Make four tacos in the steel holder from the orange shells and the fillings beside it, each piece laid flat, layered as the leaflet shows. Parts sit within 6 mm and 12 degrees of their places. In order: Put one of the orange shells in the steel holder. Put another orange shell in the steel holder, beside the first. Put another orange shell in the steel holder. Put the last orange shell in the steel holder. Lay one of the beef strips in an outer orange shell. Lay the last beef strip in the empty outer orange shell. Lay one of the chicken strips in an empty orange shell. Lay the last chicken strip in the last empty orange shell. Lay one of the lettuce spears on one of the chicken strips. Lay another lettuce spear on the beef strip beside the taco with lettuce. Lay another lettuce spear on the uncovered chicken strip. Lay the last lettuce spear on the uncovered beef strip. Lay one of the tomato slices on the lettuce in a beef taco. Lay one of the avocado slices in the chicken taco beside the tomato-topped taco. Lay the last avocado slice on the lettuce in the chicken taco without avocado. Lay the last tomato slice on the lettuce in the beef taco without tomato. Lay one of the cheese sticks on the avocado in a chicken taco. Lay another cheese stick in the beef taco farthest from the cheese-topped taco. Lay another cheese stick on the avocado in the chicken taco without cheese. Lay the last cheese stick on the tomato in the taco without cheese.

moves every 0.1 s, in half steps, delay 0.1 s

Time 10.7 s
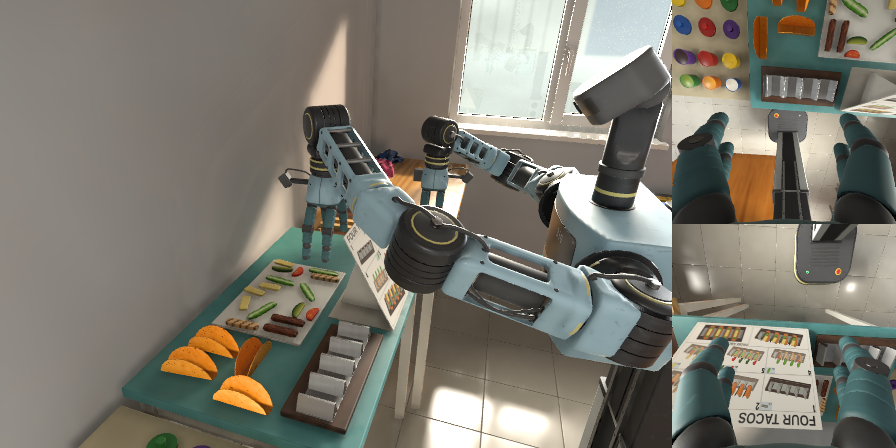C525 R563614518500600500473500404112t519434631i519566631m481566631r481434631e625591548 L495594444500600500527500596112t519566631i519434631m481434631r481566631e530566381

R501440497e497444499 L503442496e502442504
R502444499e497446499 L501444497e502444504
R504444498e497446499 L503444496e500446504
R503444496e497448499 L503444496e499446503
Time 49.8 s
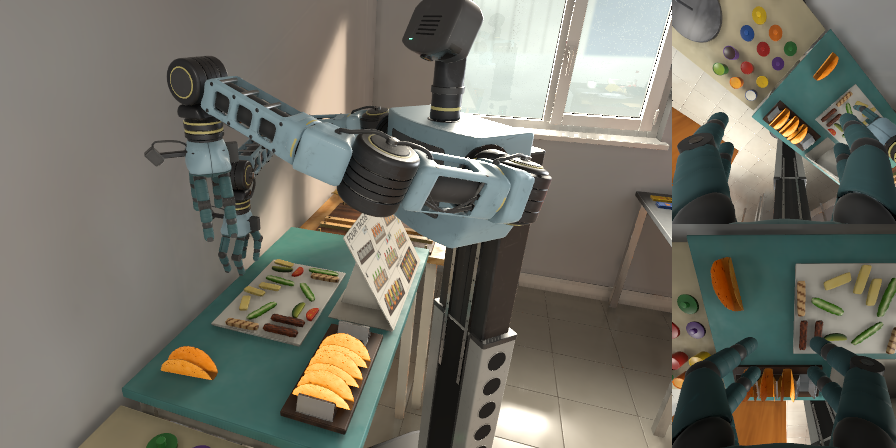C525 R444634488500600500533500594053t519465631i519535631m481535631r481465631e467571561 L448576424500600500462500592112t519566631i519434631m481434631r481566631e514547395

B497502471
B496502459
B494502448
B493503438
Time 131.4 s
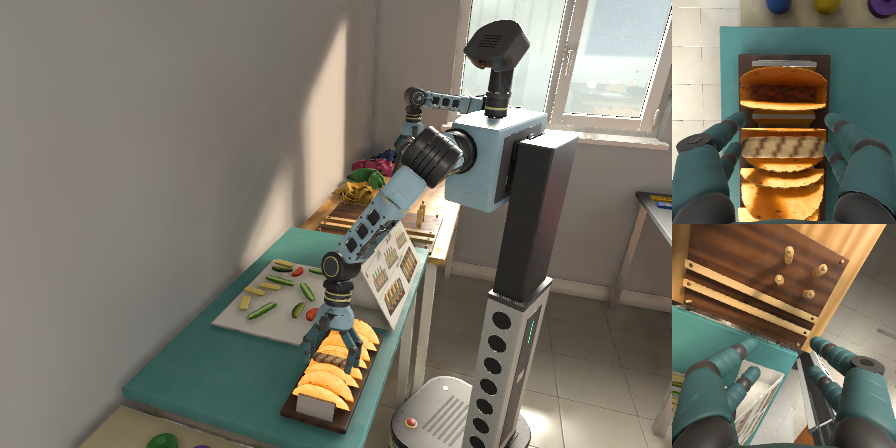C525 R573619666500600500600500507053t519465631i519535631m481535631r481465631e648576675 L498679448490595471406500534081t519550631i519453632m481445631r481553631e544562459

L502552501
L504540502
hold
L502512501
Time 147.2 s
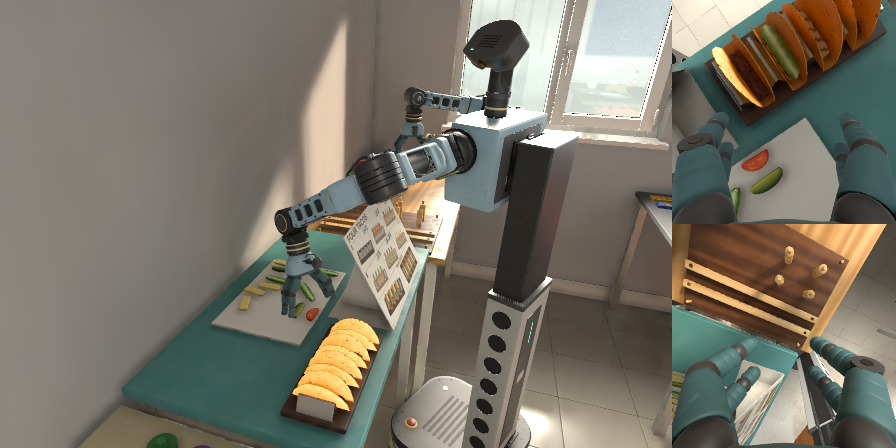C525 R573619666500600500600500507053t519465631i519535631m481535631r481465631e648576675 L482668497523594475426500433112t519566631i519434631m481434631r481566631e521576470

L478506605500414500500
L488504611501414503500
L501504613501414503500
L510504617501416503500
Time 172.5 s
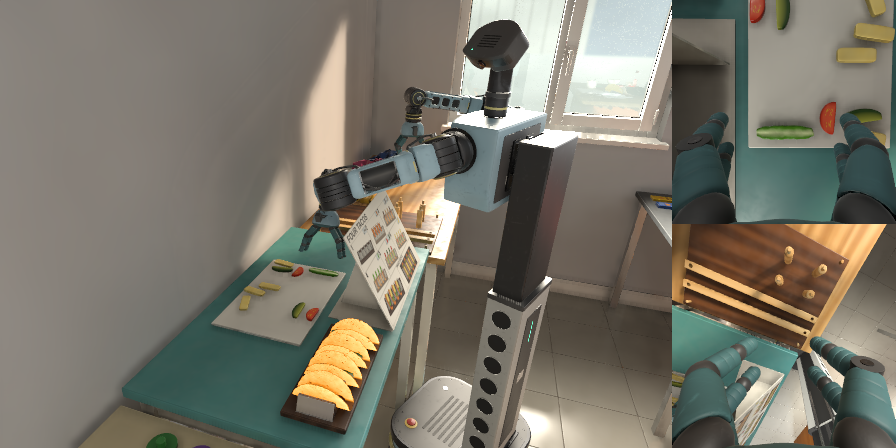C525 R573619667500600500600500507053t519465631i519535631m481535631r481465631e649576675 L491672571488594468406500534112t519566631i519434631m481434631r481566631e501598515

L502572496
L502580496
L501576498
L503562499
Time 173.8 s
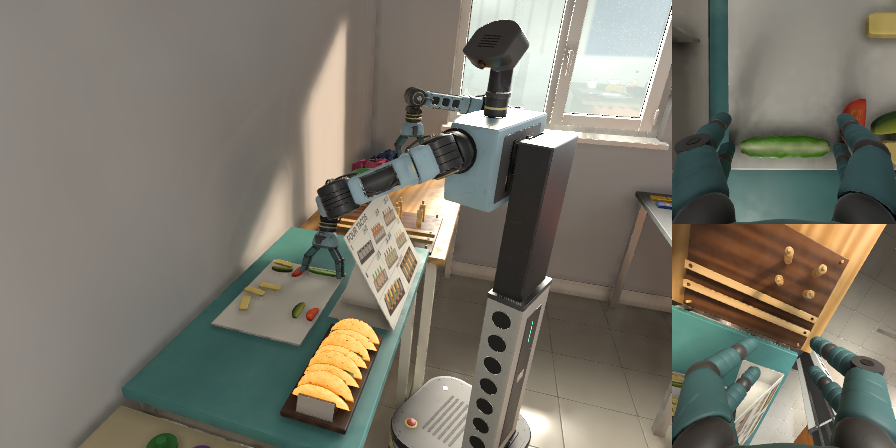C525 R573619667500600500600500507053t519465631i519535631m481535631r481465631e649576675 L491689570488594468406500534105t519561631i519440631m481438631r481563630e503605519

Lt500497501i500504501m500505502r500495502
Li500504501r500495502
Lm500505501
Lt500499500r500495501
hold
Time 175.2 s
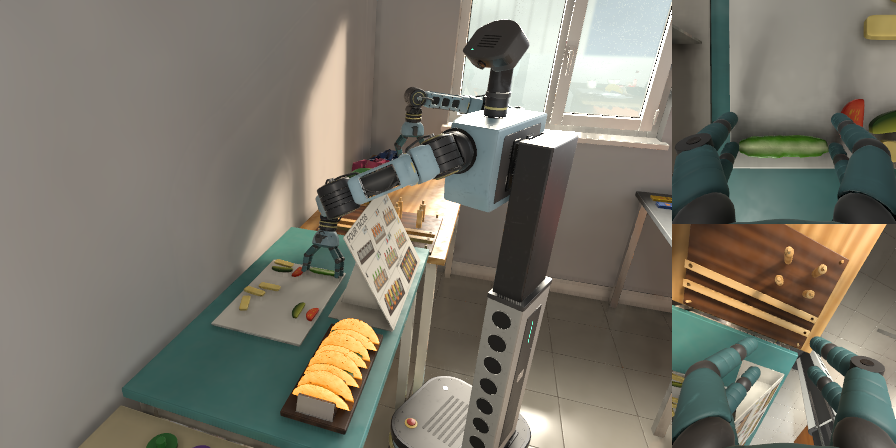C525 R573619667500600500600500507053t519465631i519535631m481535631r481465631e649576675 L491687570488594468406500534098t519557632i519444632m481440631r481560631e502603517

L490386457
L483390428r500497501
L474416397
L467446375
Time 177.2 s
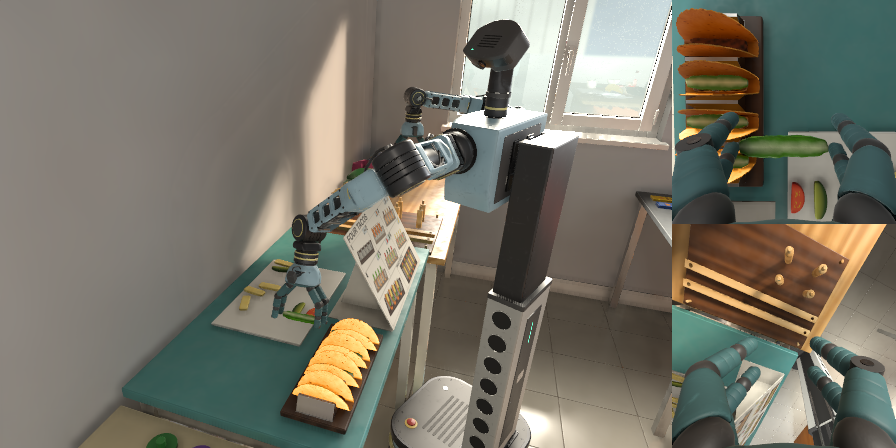C525 R573619666500600500600500507053t519465631i519535631m481535631r481465631e648576675 L480668474489594468406500534097t519558632i519444632m481440631r481560631e537564461

L546500353e556472483
L545502355e549476487
L543502358e541484490
L541502366e533490492
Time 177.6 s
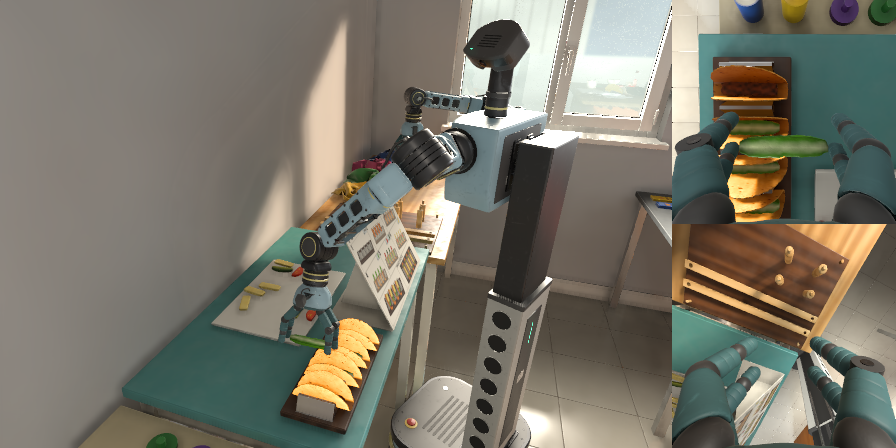C525 R573619666500600500600500507053t519465631i519535631m481535631r481465631e648576675 L486669451489594468406500534097t519558632i519444632m481440631r481560631e545560459

L536500390
L526498419
L516498452
hold
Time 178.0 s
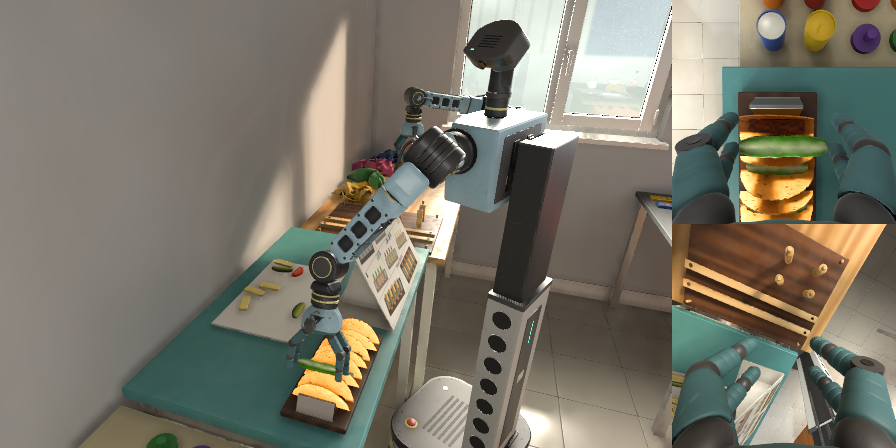C525 R573619666500600500600500507053t519465631i519535631m481535631r481465631e648576675 L491669434489594468406500534097t519558632i519444632m481440631r481560631e548560458

hold
hold
hold
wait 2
L504498502
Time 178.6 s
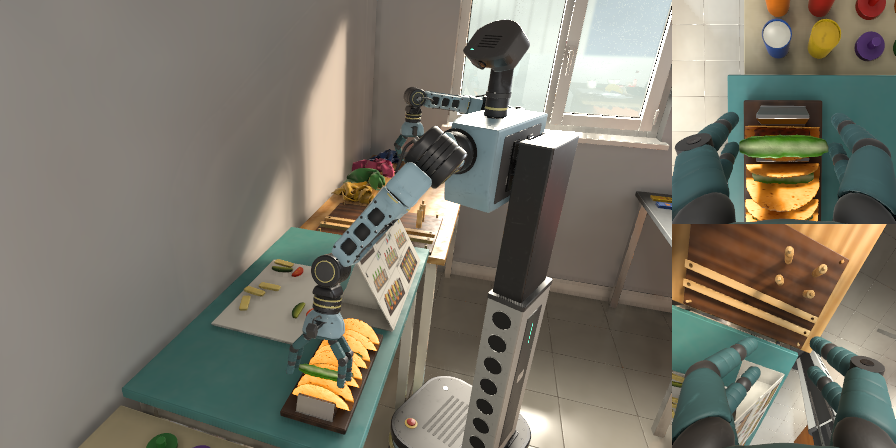C525 R573619666500600500600500507053t519465631i519535631m481535631r481465631e648576675 L492669432489594468406500534097t519558632i519444632m481440631r481560631e548560458

L505498503
hold
hold
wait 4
L503516499
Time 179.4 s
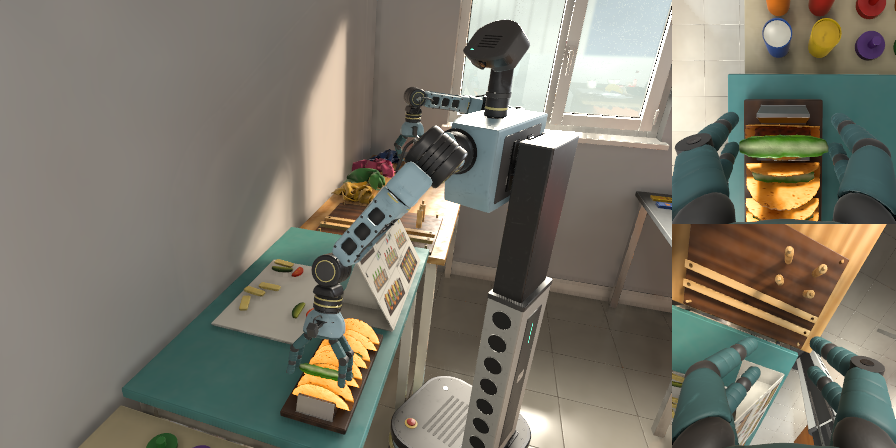C525 R573619666500600500600500507053t519465631i519535631m481535631r481465631e648576675 L492669433489594468406500534097t519558632i519444632m481440631r481560631e548559458

L503534499
L503558499
L503570499
L504566500
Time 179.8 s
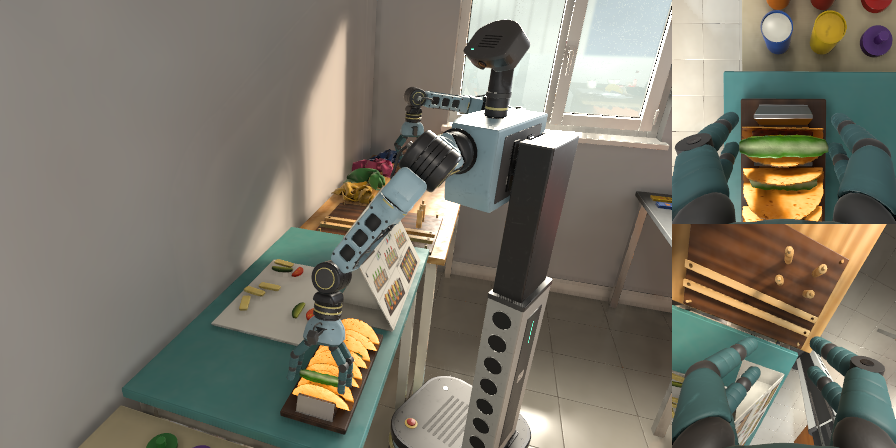C525 R573619666500600500600500507053t519465631i519535631m481535631r481465631e648576675 L492676433489594468406500534097t519558632i519444632m481440631r481560631e544563459

L504554500
L504532500
hold
hold
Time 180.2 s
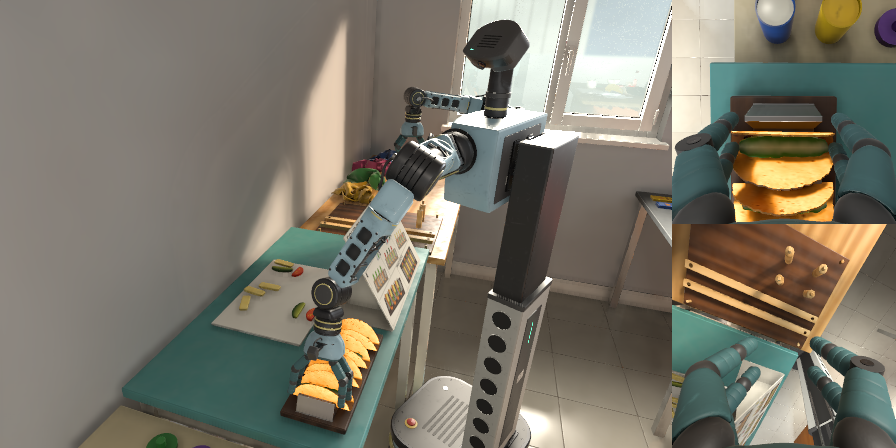C525 R573619666500600500600500507053t519465631i519535631m481535631r481465631e648576675 L492683432489594468406500534097t519558632i519444632m481440631r481560631e539567459

L502500501
hold
hold
hold
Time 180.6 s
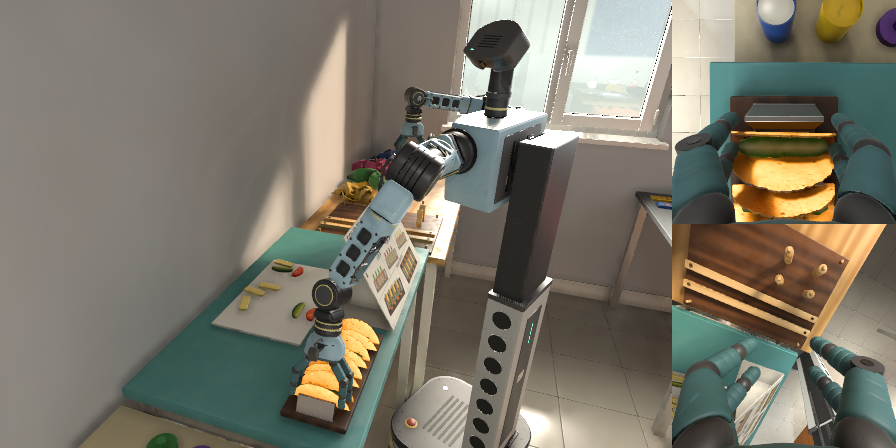C525 R573619666500600500600500507053t519465631i519535631m481535631r481465631e648576675 L492683432489594468406500534097t519558632i519444632m481440631r481560631e539567460

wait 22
Lt500502500i500498500m500501501r500499501
Lt500505500i500493500m500497501r500503501
Lt500508499i500490499m500494500r500506500
Lr500505499
hold
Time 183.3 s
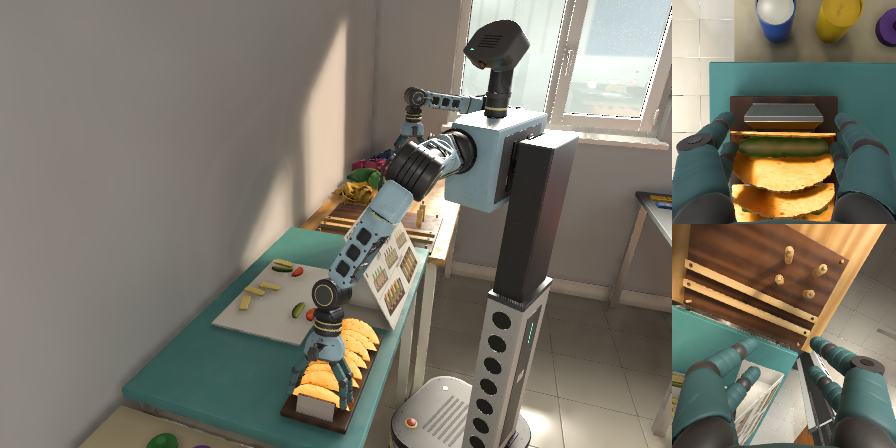C525 R573619666500600500600500507053t519465631i519535631m481535631r481465631e648576675 L492683432489594468406500534111t519564631i519437632m481436632r481564632e539567460

L502496501
L502484501e513492496
L503466499e527486491
L503434499
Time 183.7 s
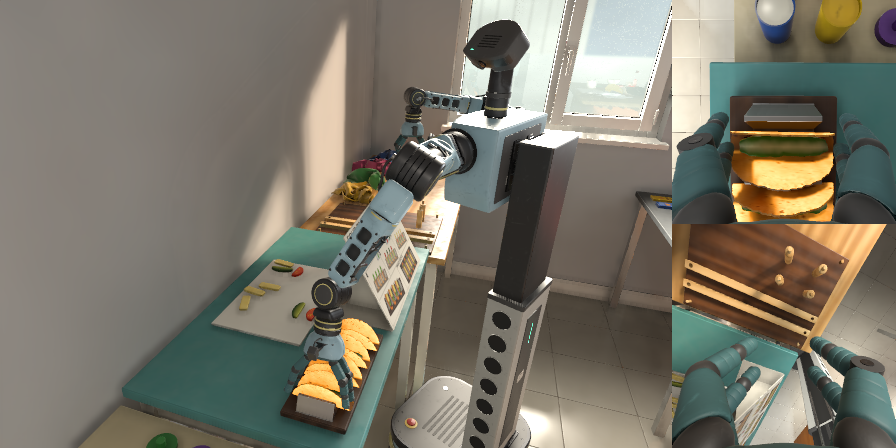C525 R573619666500600500600500507053t519465631i519535631m481535631r481465631e648576675 L492682433488594468406500534112t519566631i519434631m481434631r481566631e540566459

L505406498
L504402500
L504416500
L503446499
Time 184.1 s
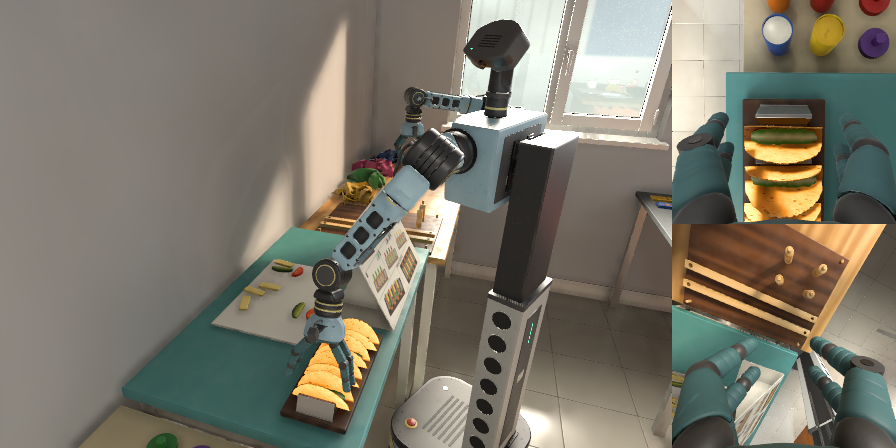C525 R573619666500600500600500507053t519465631i519535631m481535631r481465631e648576675 L492668433488594468406500534112t519566631i519434631m481434631r481566631e548559458

hold
L501488498
hold
hold
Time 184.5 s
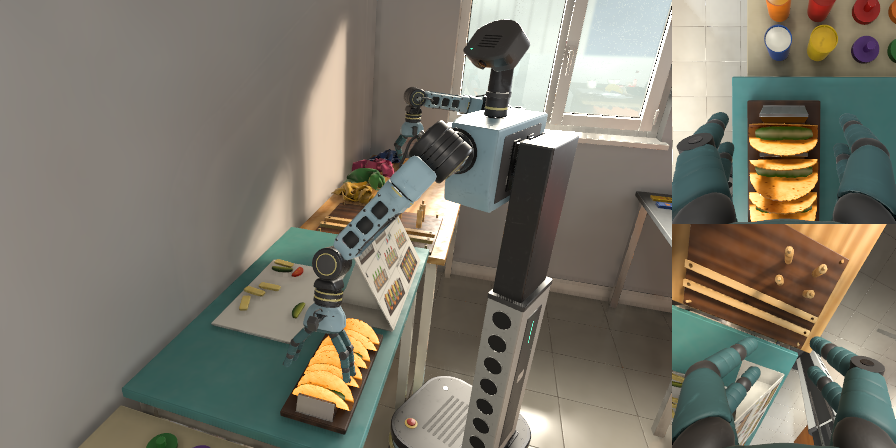C525 R573619666500600500600500507053t519465631i519535631m481535631r481465631e648576675 L492665432489594468406500534112t519566631i519434631m481434631r481566631e550557458

hold
L501500516500492500500t500496500i500505500m500505500r500495500
L495500536500480500500t500488500i500512500m500512500r500488500
L485504573497462501500t500488500i500512500r500488500e470510505
L477506607497442501500t500489500i500511500m500510500r500489500e453522508
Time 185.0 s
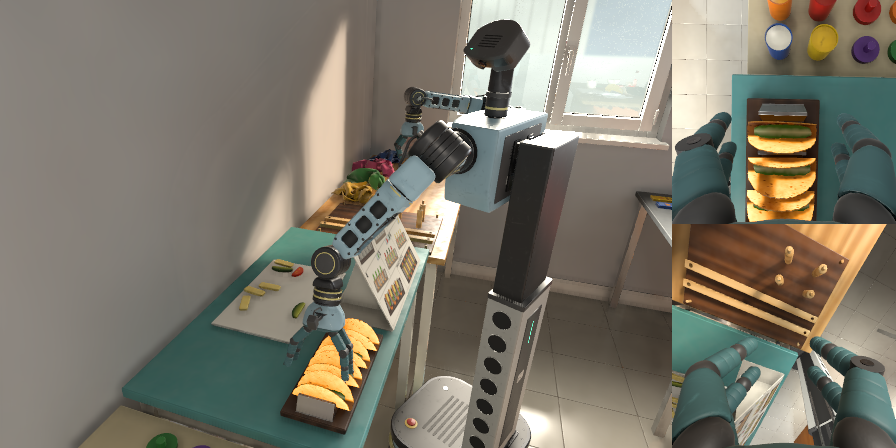C525 R573619666500600500600500507053t519465631i519535631m481535631r481465631e648576675 L492665435490594467404500529100t519558631i519442631m481442632r481558631e548557459

L469508639497426501500t500488500i500511500m500510500r500489500e436538512
L466508660497416501500t500490500i500511500m500510500r500489500
L465510671496410498500t500496500i500504500m500509500r500496500
L463510674496408498500t500498500i500504500m500503500r500496500
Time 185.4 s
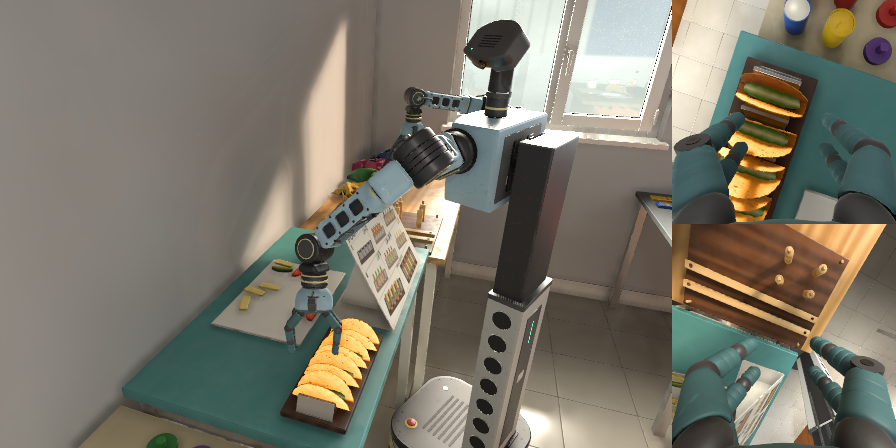C525 R573619666500600500600500507053t519465631i519535631m481535631r481465631e648576675 L487666456503594465400500491074t519544631i519454631m481453632r481546631e537564461

L465510675496408498500t500500499i500499500m500499500r500500499
L468510677498408499500t500492500i500511500m500509500r500489500
L483510673498408499500t500499500i500502500m500502499r500498500
L500510668499408497500t500492500i500512499m500511499r500488500
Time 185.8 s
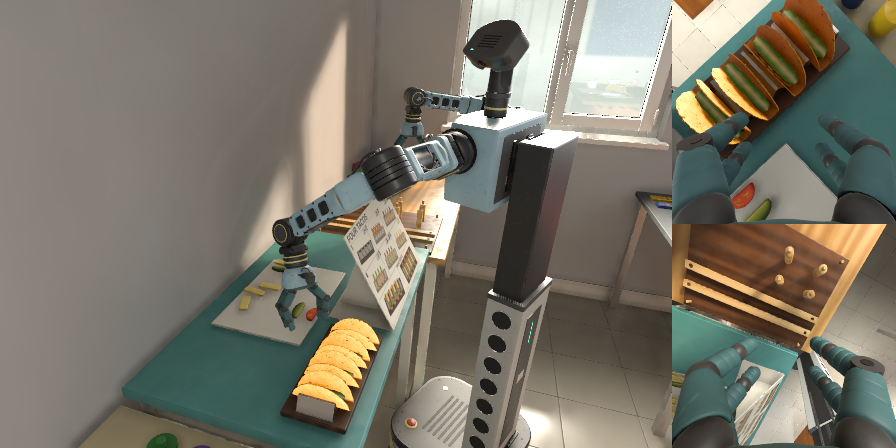C525 R573619666500600500600500507053t519465631i519535631m481535631r481465631e648576675 L481668483521593469417500445065t519540631i519459632m481458632r481540631e522574469

L526508652499410497500t500503500i500497500m500498500r500503500
L544508635499418497500m500497500
L552506601499434497500
L549504567499452497500
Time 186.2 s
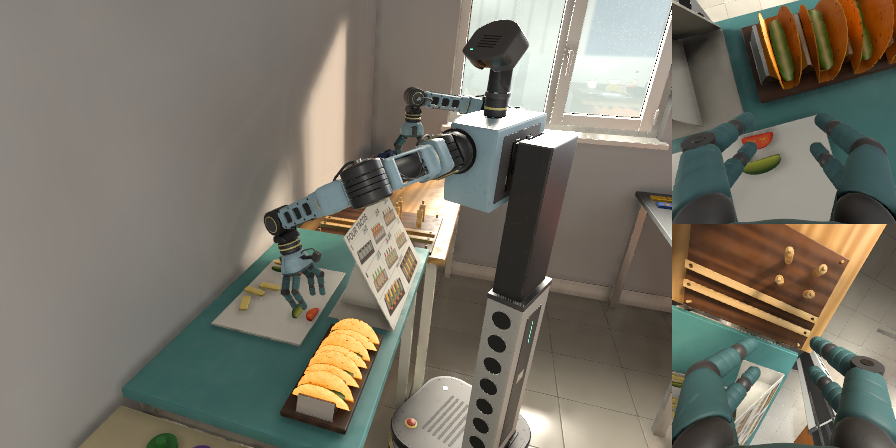C525 R573619667500600500600500507053t519465631i519535631m481535631r481465631e649576675 L484670507533592481451500413066t519542631i519459632m481459631r481541631e516580475

L536502536501470498500
hold
hold
hold
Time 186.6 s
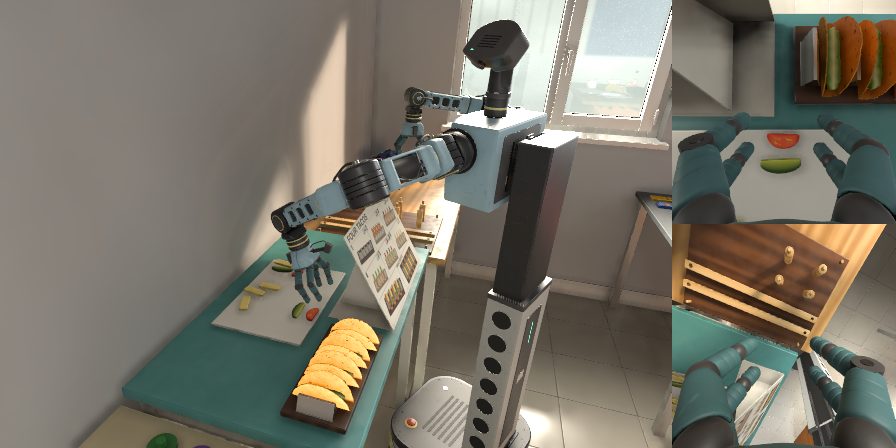C525 R573619666500600500600500507053t519465631i519535631m481535631r481465631e648576675 L490670514537592487466500406069t519543631i519457632m481458631r481542631e516580475

hold
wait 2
L503510499500502500500
L500526500500504500500
L500550500500506500500
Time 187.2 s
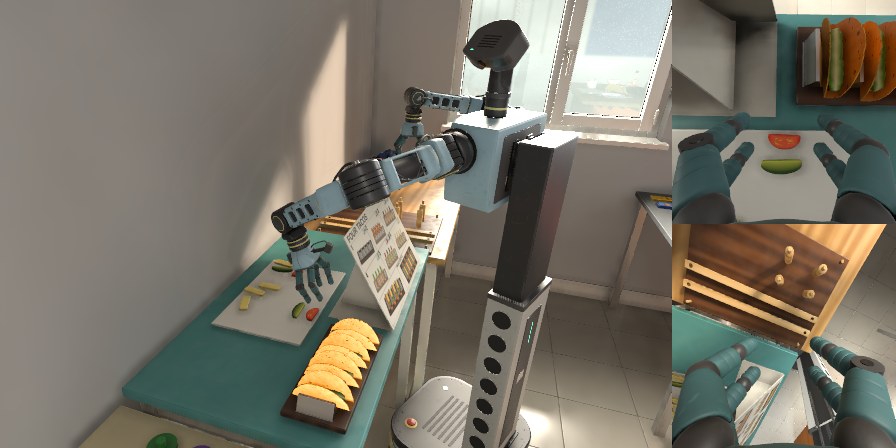C525 R573619666500600500600500507053t519465631i519535631m481535631r481465631e648576675 L490671514537592487466500406069t519543631i519457632m481458631r481542631e515580475

L498570499499506502500
L501576498499506502500
L500574500
L503558499
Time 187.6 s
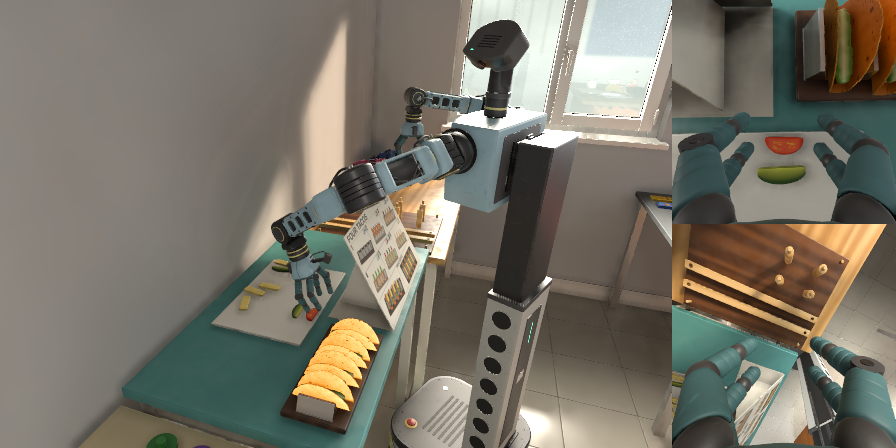C525 R573619667500600500600500507053t519465631i519535631m481535631r481465631e648576675 L489681514537592485463500407069t519543631i519457632m481458631r481542631e512585479

L502544501
L503526499
hold
hold
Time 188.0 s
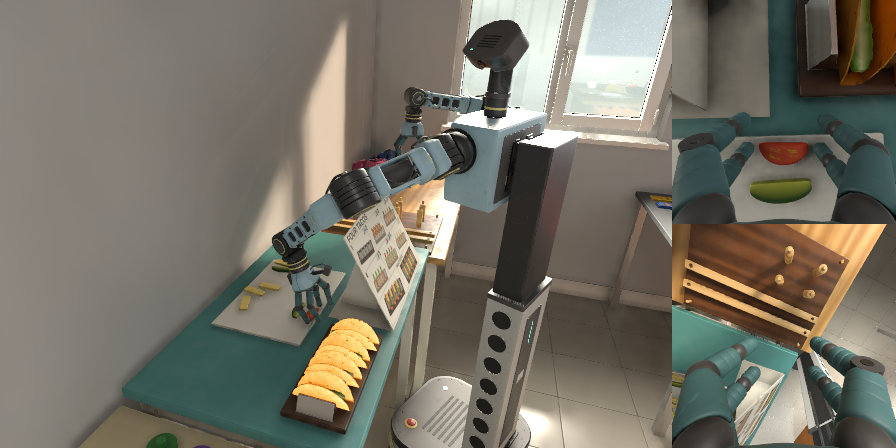C525 R573619666500600500600500507053t519465631i519535631m481535631r481465631e649576675 L489688514537592485463500407069t519543631i519457632m481458631r481542631e511588482

hold
hold
L503500499t500495500i500504500m500505500r500495500
L503498499
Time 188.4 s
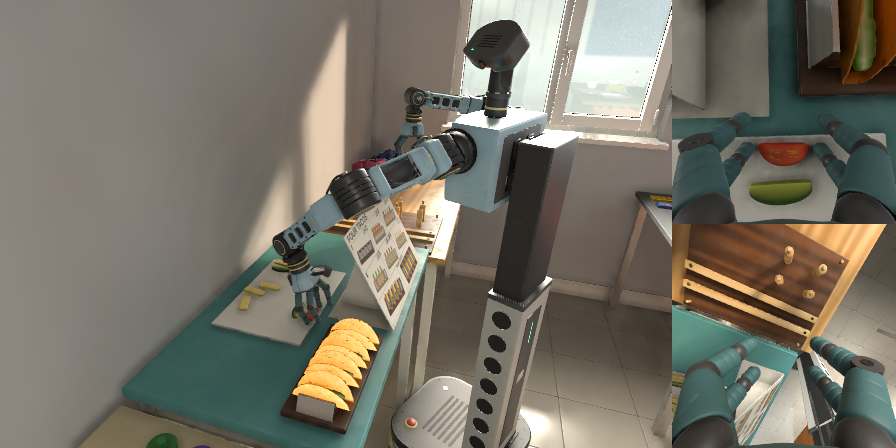C525 R573619667500600500600500507053t519465631i519535631m481535631r481465631e648576675 L489688514536592485463500407067t519542631i519458632m481458631r481542631e511588482

Lt500495500
Lt500496500i500504500m500505500r500495500
Li500504500m500504500r500496500
Lt500498500m500504500r500496500
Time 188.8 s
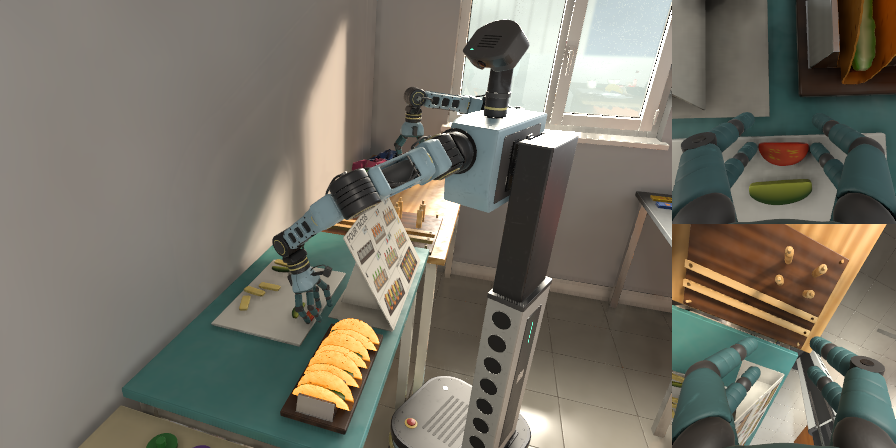C525 R573619666500600500600500507053t519465631i519535631m481535631r481465631e648576675 L489688514536592485463500407057t519536631i519463632m481463631r481537631e511588481

Lt500497500i500503500m500504500r500496500
Lm500504500r500496500
Lt500501500i500501500m500502500r500499500
Lr500499500
Lt500497500i500504500m500501500
L499498493500506500500i500504499m500504500r500496500
L496498482500512500500t500497500
L490498463500526500500
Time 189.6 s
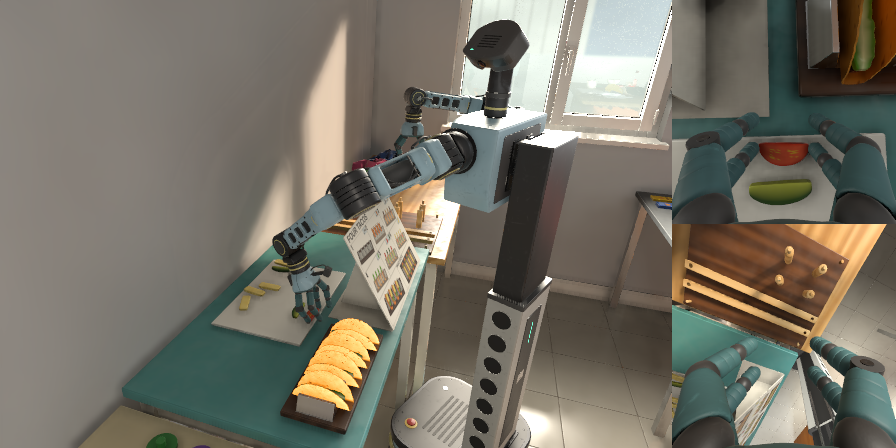C525 R573619667500600500600500507053t519465631i519535631m481535631r481465631e648576675 L489688513536592485462500408047t519532631i519468631m481464631r481536631e511588481

L484500447500536500500
L480500434500546500500
L478500428500550500500
L477500426500552500500
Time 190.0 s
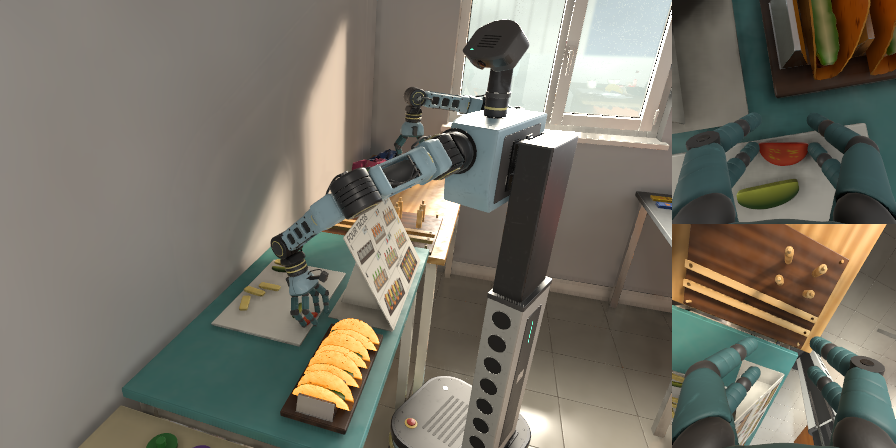C525 R573619667500600500600500507053t519465631i519535631m481535631r481465631e649576675 L486688505533592479445500417046t519531631i519469631m481464631r481535631e512587480

L478500428500550500500
L477500430500548500500
L478500433500548500500
L479500435499546502500
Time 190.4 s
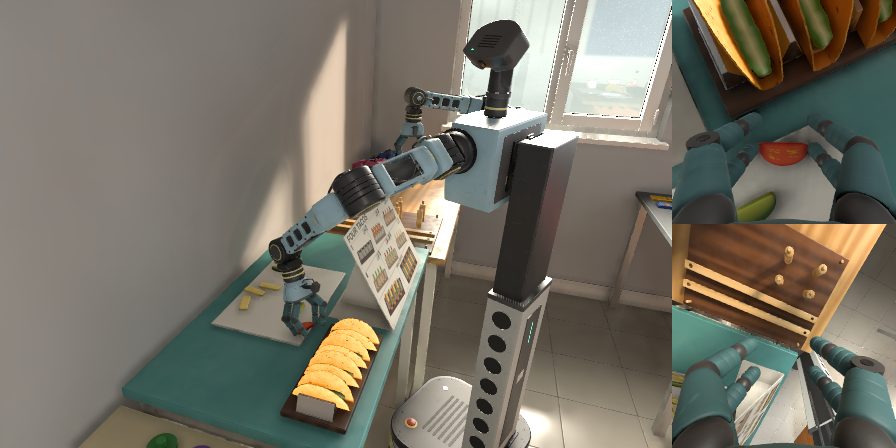C525 R573619667500600500600500507053t519465631i519535631m481535631r481465631e648576675 L482688494526592471425501434046t519531631i519469631m481464631r481535631e514585478

L482500439499542502500
L483500449499536502500
L489498461500528500500
L492498476
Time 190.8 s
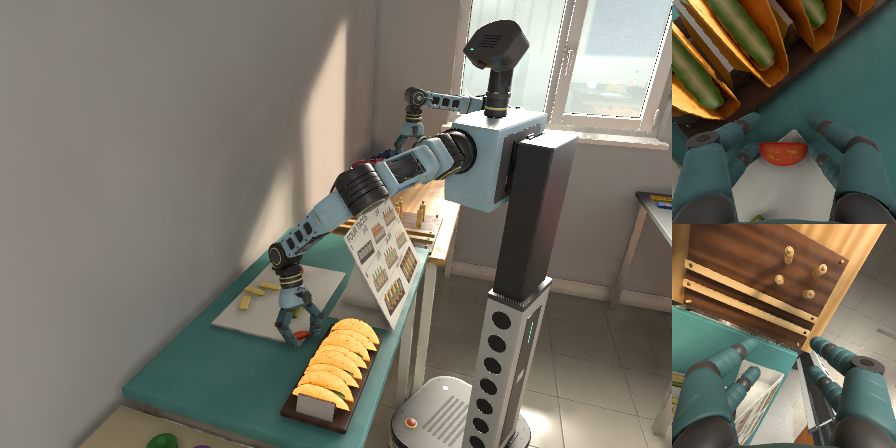C525 R573619666500600500600500507053t519465631i519535631m481535631r481465631e648576675 L479688485519592466412500453046t519531631i519469631m481464631r481535631e515583476

hold
hold
hold
hold
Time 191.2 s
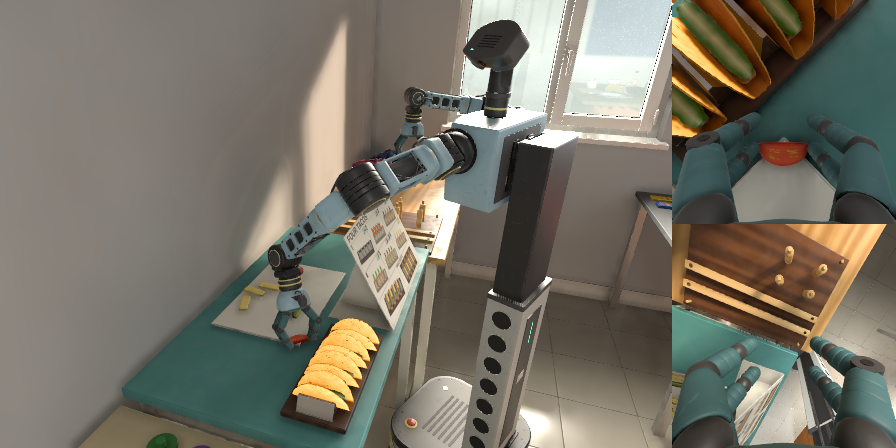C525 R573619666500600500600500507053t519465631i519535631m481535631r481465631e648576675 L478688483517592465410501457046t519531631i519469631m481464631r481535631e515583476

L503502499
L503506499
L503510499
L504510500
hold
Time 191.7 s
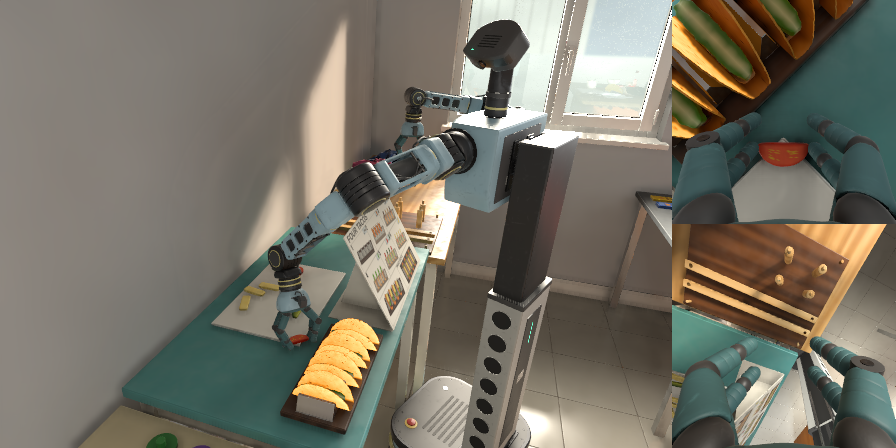C525 R573619667500600500600500507053t519465631i519535631m481535631r481465631e648576675 L478689483517592465410500457046t519531631i519469631m481463631r481536631e515583476

L502506501
hold
L502498501
L503484499
L503464499
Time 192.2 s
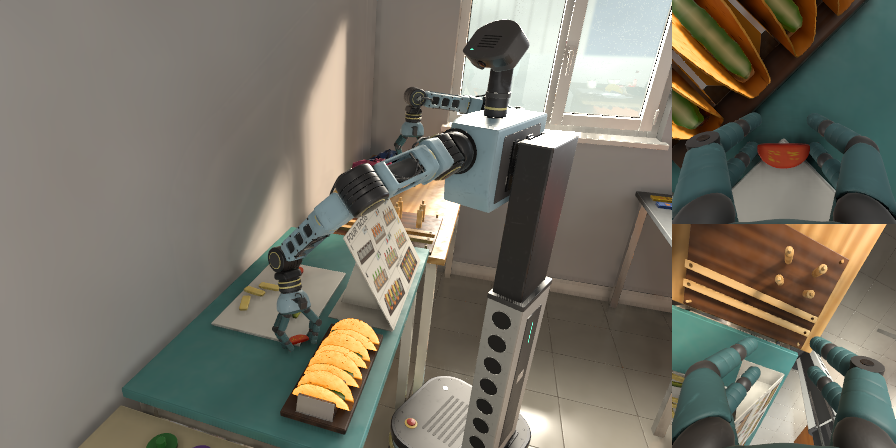C525 R573619666500600500600500507053t519465631i519535631m481535631r481465631e648576675 L478690483517592465410501457046t519531631i519469631m481463631r481536631e515583476

L503428499
L504396497500502500500
L507376486498506499500
L512376468496514498500
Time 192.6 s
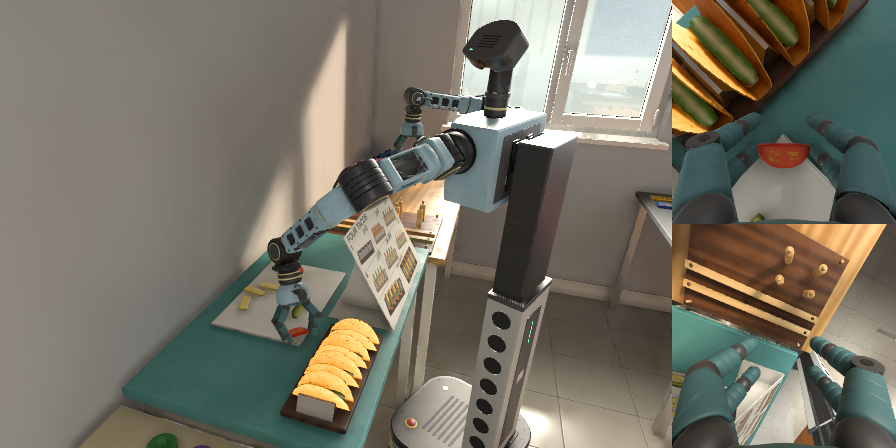C525 R573619666500600500600500507053t519465631i519535631m481535631r481465631e648576675 L478679483516592465409500458046t519531631i519469631m481463631r481536631e519576471

L520408438493526496500
L527448413488538496500
L531482395487546495500
L533498387487550495500e541458481
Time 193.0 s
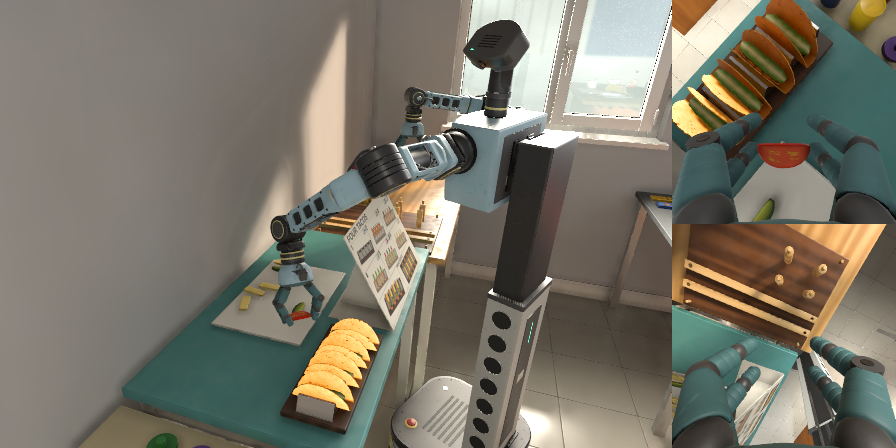C525 R573619666500600500600500507053t519465631i519535631m481535631r481465631e648576675 L480666473512591459404500471046t519531631i519469631m481463631r481536631e527567466

L536504386486550497500e543462482
L536504386486550497500
L538506385487550500500
L538506387486552502500
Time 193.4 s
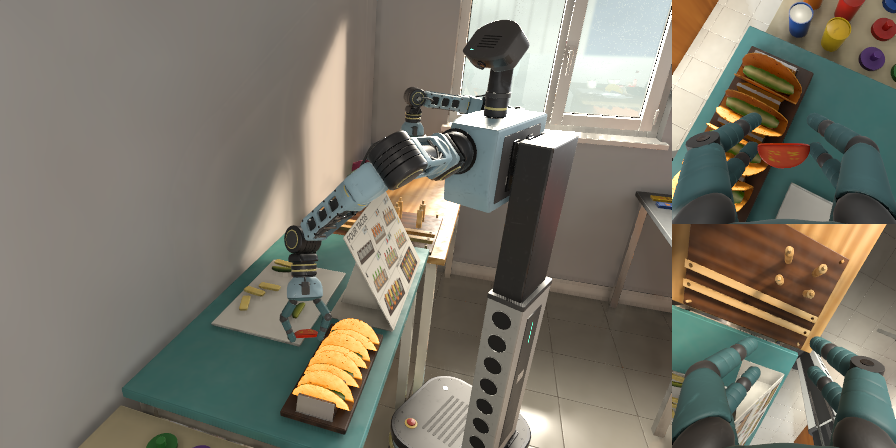C525 R573619666500600500600500507053t519465631i519535631m481535631r481465631e648576675 L485666455501587451400500498046t519531631i519469631m481463631r481536631e533561464

L537504388486550502500
L535504397487548503500
L530502414490540502500
L526502437492530503500
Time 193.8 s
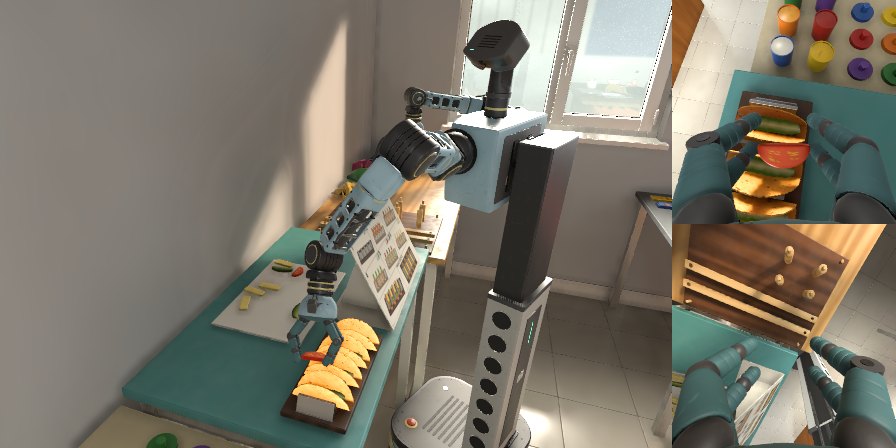C525 R573619666500600500600500507053t519465631i519535631m481535631r481465631e648576675 L489667438487583446403500524046t519531631i519469631m481463631r481536631e537556463

L516500463
hold
hold
hold
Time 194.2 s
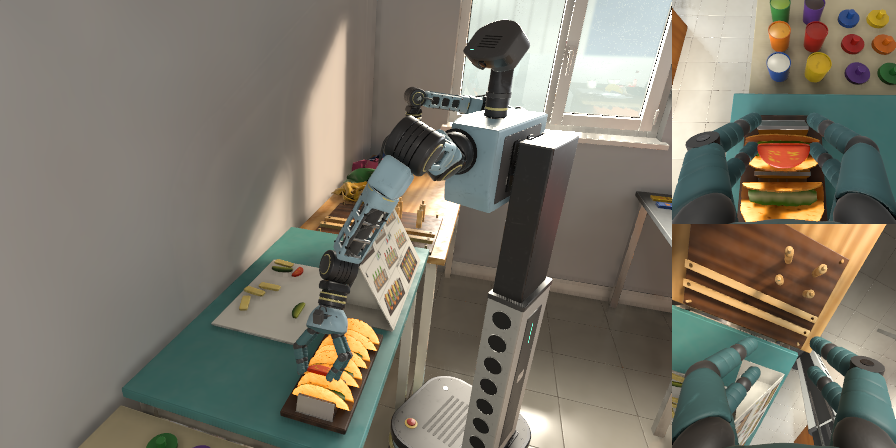C525 R573619666500600500600500507053t519465631i519535631m481535631r481465631e648576675 L492668432481582446406500534046t519531631i519469631m481463631r481536631e539555463

hold
L504510500
L504524500
L502544501
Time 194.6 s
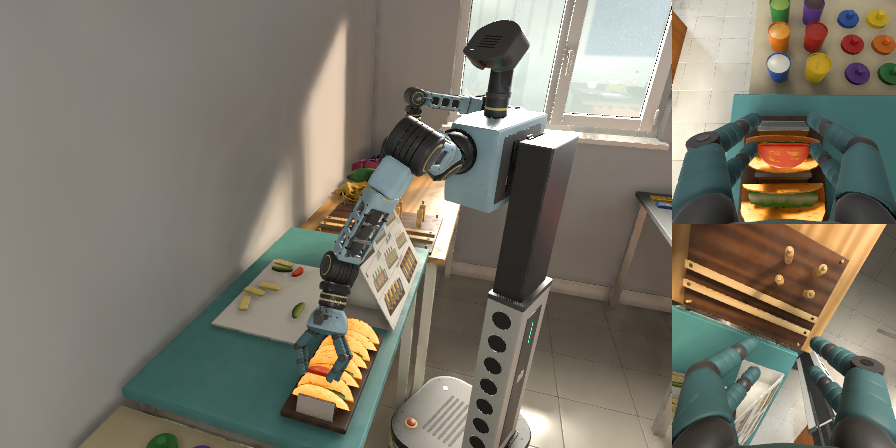C525 R573619666500600500600500507053t519465631i519535631m481535631r481465631e648576675 L492669432481582446406500534046t519531631i519469631m481463631r481536631e538556463

L502556501500502500500
L502554501
L502544501
L502526501
